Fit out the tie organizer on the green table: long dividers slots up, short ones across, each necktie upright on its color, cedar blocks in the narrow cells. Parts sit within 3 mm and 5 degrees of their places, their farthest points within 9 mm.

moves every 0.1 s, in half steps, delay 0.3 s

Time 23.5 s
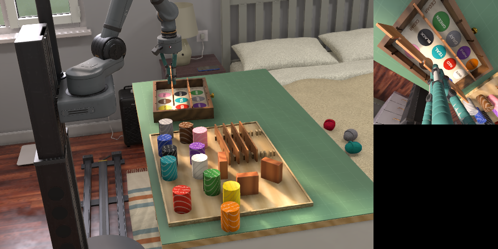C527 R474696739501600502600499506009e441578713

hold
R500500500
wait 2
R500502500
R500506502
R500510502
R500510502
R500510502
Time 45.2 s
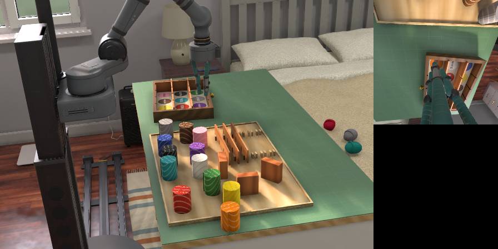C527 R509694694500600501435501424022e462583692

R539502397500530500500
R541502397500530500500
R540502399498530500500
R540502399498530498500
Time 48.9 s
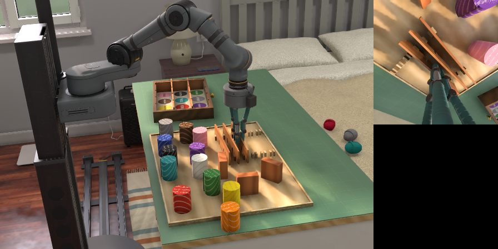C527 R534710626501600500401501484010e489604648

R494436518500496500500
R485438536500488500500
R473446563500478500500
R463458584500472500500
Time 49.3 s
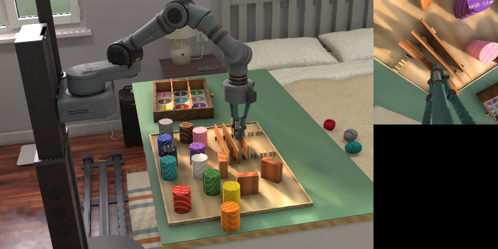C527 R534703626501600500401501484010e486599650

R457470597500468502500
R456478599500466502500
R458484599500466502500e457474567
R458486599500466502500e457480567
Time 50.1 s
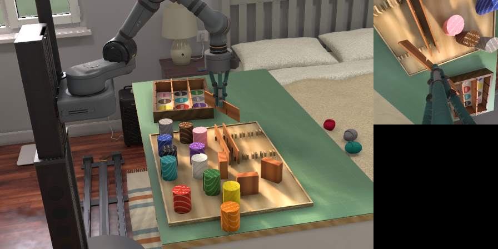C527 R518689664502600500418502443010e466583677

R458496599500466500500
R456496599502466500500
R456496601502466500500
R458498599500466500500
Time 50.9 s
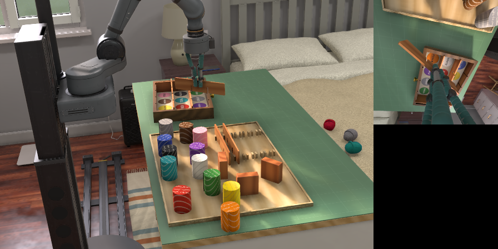C527 R499686708503600500457501409010e449578700

R458508599502466500500
R459512597502468500500
R465512585502472500500
R470516570500476500500
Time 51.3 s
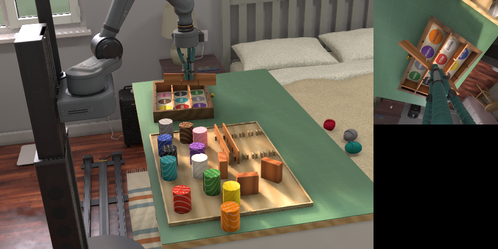C527 R490687730503600500483501402010e444579711

R481520547500482500500
R490524529502490500500
R496524511
R498522502
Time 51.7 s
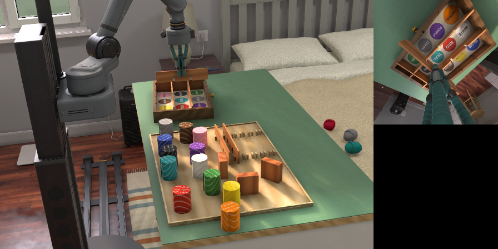C527 R483691748503600500503500400010e442582720

R500512500
hold
hold
hold
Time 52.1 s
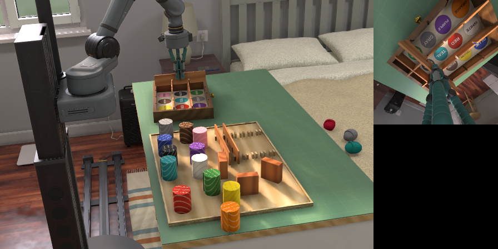C527 R482696750503600501506501400010e443584722

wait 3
R500502500
R500506498
R500510498500498500500
R498510498
R498510500
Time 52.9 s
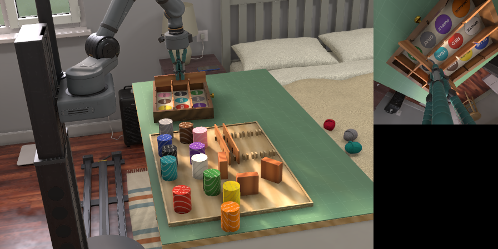C527 R482696750503600501506501400009e444584722

R500510500
R500510500
R502508500
R500508500
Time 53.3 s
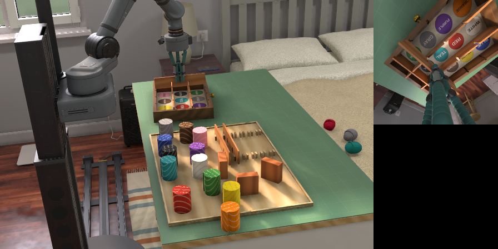C527 R481698750503600501506501400009e444585723

R500510500
R498508500
R498506500
R498506498
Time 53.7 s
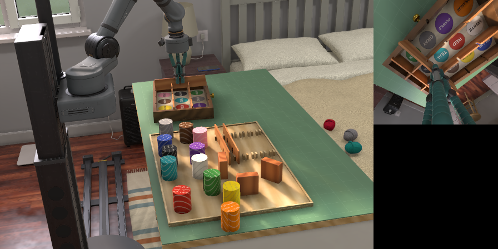C527 R482700750503600501506501400009e445586723

R498508500
R500510500
R500510500498500502500
R502512500499500504500
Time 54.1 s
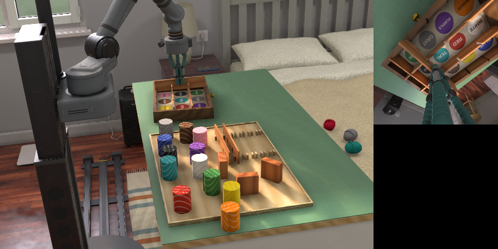C527 R481701750503600502506501400009e445586724

R502512500
R502512500500500502500
R502512500
R502512500
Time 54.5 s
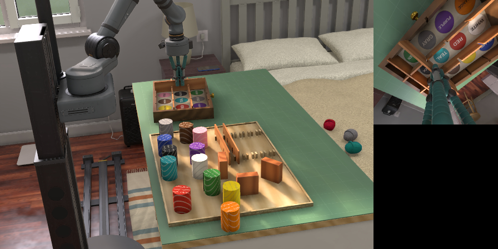C527 R481703750501600501506501400009e448588725

R502510500
R500510500
R500512500
R500512500
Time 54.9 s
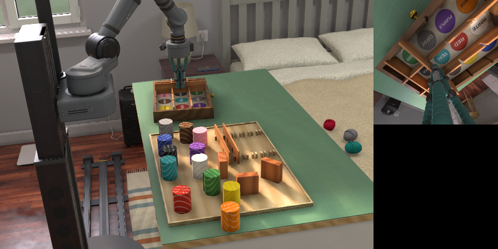C527 R482706750500600501506501400009e449589725

R502512500
R502512500
R500510500
R500510502
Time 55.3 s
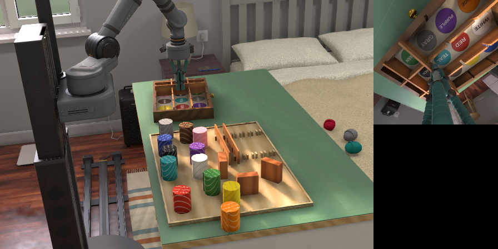C527 R482708750500600501506501400009e450590726

R500512502
R500510502
hold
hold
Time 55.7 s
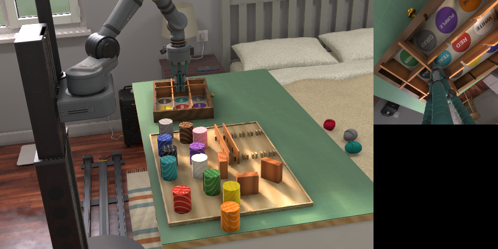C527 R482710750500600501506501400009e451591727

R500500500
hold
hold
hold
R502500502500500500512
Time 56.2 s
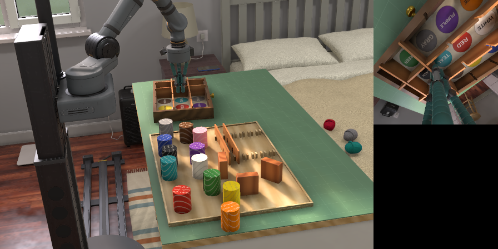C527 R482711750500600501506501400009e451591727

hold
hold
hold
hold
hold
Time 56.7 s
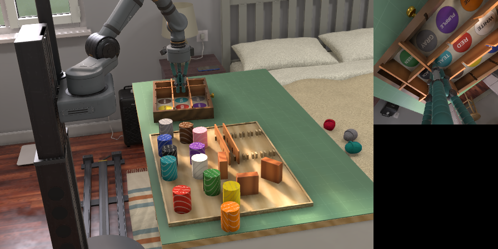C527 R482710750500600501506501400019e451592727

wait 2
R498478498
R499456496
R503442487500504500500
R509442474500510500503
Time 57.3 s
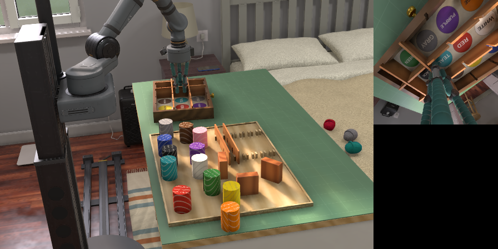C527 R482710750500600501506501400022e450590726

R521454444498518500503
R529466418498528502503
R536476402500532502500
R537482398500534500500
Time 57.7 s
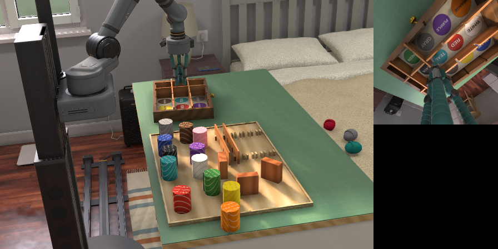C527 R483698746501600501501501400023e446584719

R537486398498536500500
R537488398498536500500
R537492396498534500500
R539494395498534500500
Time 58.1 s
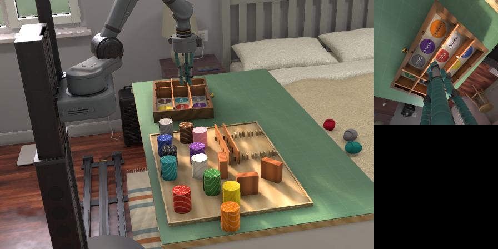C527 R491693724501600501476502403025e449580705

R537496398498534502500
R537496398498534500500
R539496397498534500500
R539498397498534500500
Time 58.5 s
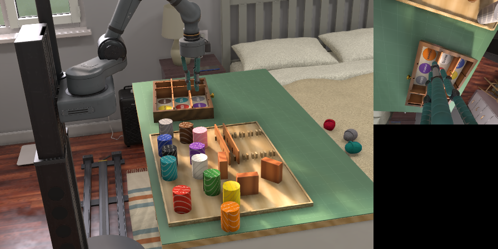C527 R499691701500600501451501413025e455579694

R539500395500536500500
R537500396500536498500
R537502396498534498500
R537502398498534500500
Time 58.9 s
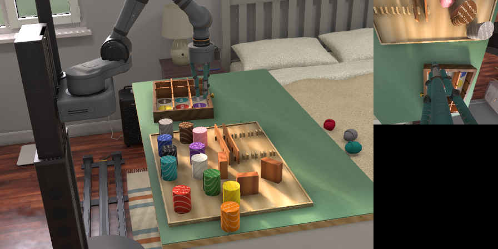C527 R507690678500600501430500428025e462580681

R539506397498536500500
R539508397498534498500
R538508400500534498500
R536510402500532498500e532534442
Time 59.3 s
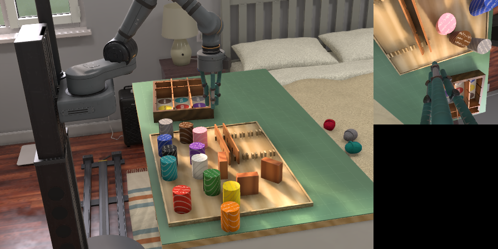C527 R515690655500600500414500450025e470583668

R532514413498528500500e532534448
R526518433498524500500
R517520457500516498500
R507522476
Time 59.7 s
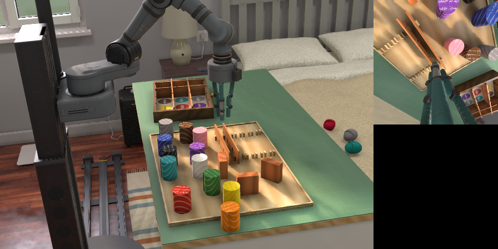C527 R523693633500600501404500473025e478590654

R502514491498502498500
hold
hold
hold
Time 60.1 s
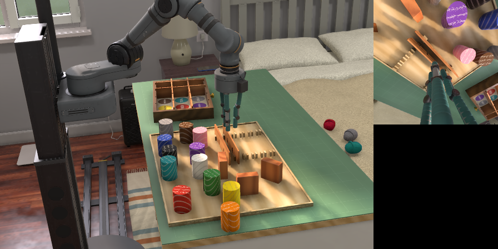C527 R526697624500600501401500483025e482594649

hold
R500520502
R500542502500502498500
R502548500
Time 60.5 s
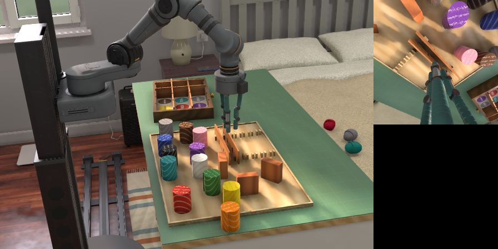C527 R526697624500600500401500483025e481594649

R502542500
R500534500
R500528500
R500516500
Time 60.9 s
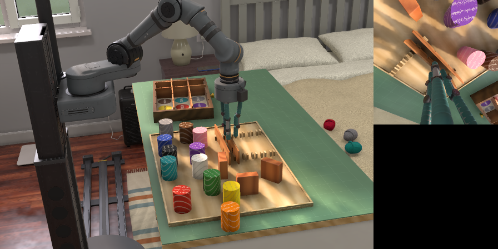C527 R527707625501600500401500484025e484598648

hold
hold
R498500500500500500475
hold
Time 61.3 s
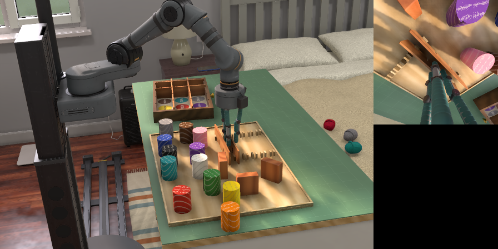C527 R527711625501600500401501484025e485600648

R500500500
hold
hold
hold
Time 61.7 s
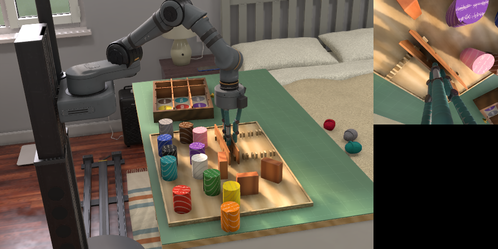C527 R526711625501600500401500484012e485600648

hold
hold
hold
hold
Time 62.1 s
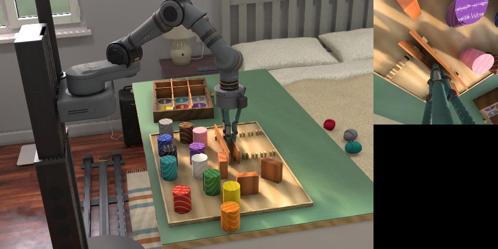C527 R526711625500600500401500484010e485600648

R502474500
R500448502
R493434516500494498500
R485434534502486500500
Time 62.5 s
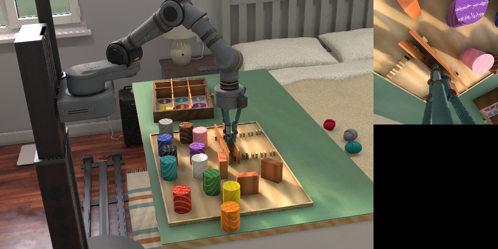C527 R526709625500600500401500484010e485599648

R474444561500476500500
R465458585500468500500
R459470595500464502500
R459476595500462502500
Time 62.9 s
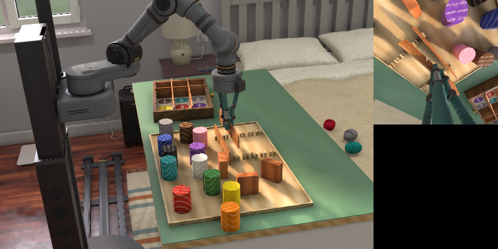C527 R524695632502600500404502474010e477589655

R461482592500462502500
R461486594500462502500
R459490597502462502500
R459492595500464500500
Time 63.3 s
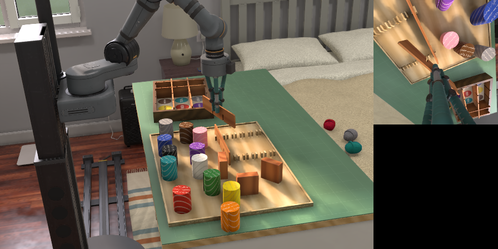C527 R515689653502600499415502448010e467582669

R461494592500464500500
R461494592500462500500
R461496594500462500500
R461498594500464500500
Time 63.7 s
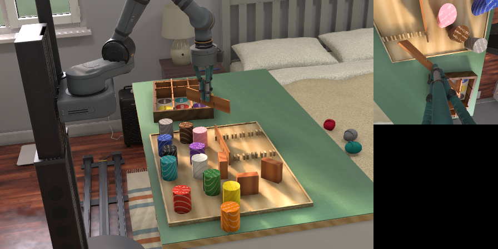C527 R506687674503600500433502426010e458578681

R461500594502464500500
R461500592502462500500
R461502592500462500500
R463504592500464500500
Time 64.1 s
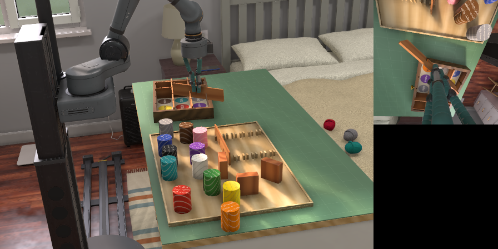C527 R498687695503600500457502410009e449576692

R463508594500464500500e476506548
R462510590500464500500
R466514579500468500500
R473516565502474500500
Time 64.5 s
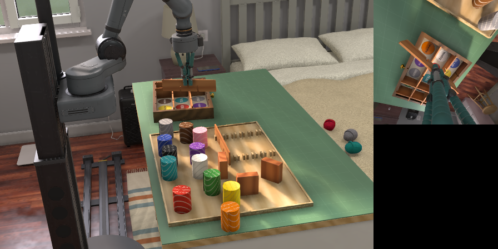C527 R489688716503600500484501401009e443576702

R483520545502482500500
R489524527502490500500
R496526511502496500500
R498522502
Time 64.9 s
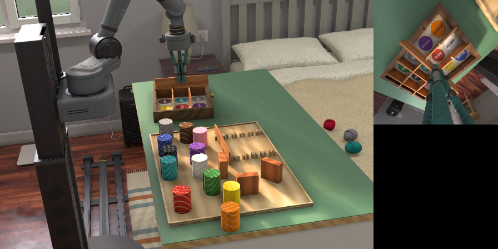C527 R483691730504600500504500400009e441578710

R500512500
hold
hold
hold
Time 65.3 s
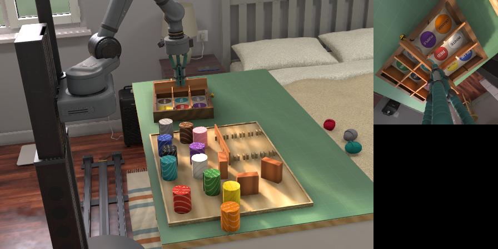C527 R483696732504600501506501400009e443580712

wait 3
R500502498
R502506498
R502510500498500500500
R502510500
R500510500
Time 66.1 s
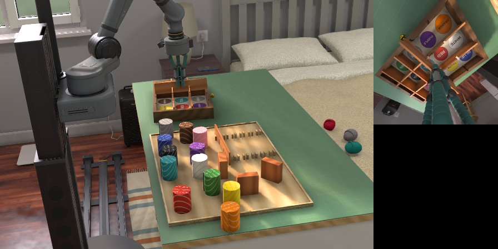C527 R483696732504600501506501400009e444580712

R500508500
R498508500
R498510500
R498510500
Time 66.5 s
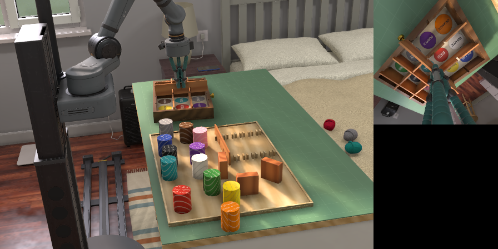C527 R483698732504600501506500400009e445581713

R498506498
R498504498
R498506500
R500508500
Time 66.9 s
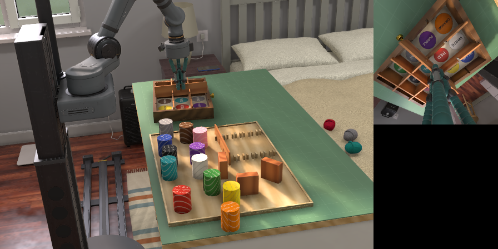C527 R483700732504600501506500400009e446581713

R502510500500500502500
R504512499501500504500
R504514501
R502512500498500502500
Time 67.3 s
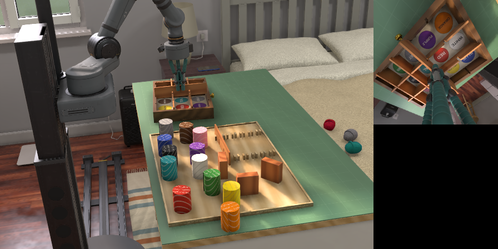C527 R482701732503600501506500400009e447582714

R502510500
R500512500
R500512500
R502512500
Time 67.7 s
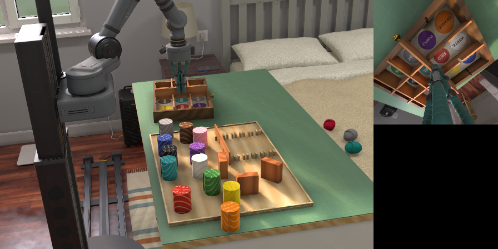C527 R483704732501600500506500400009e450584715

R502512500
R502512500
R500510500
R500510500
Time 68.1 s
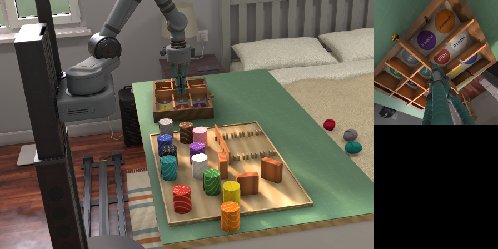C527 R483706732501600500506500400009e451585715

R500512502
R502512502
R502512500
R500508500
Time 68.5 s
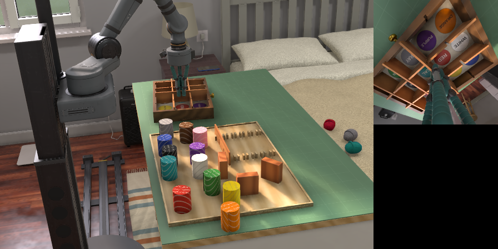C527 R483708732501600500506500400009e452586716

hold
R500504500
hold
hold
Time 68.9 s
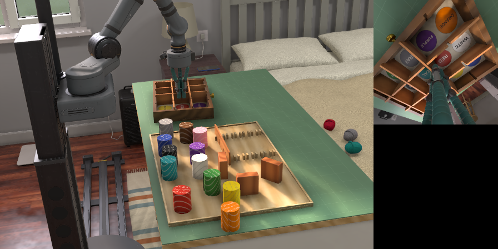C527 R483710732501600500506500400009e453587717

R502504502
R500500500
hold
R500500500
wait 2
